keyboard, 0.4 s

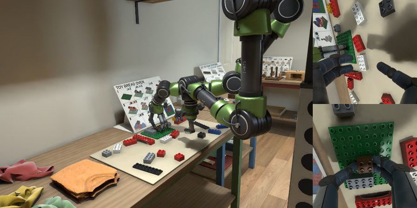R -12 480 1275, 5 100 -3, 74 -5 -67, 26, tips 0 -21 144, 12 22 147, -12 22 147. L 109 417 1119, -24 79 56, 39 61 -69, 45, tips 0 32 130, 12 -30 131, -12 -30 131. Base. Camera 1317, -1 26 97, 100 4 0

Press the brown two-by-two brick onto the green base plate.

R> r1 s1 z4 thumb 0 -16 5 index 0 17 5 middle 0 17 5 L> x4 thumb 0 -1 0 middle 0 1 0
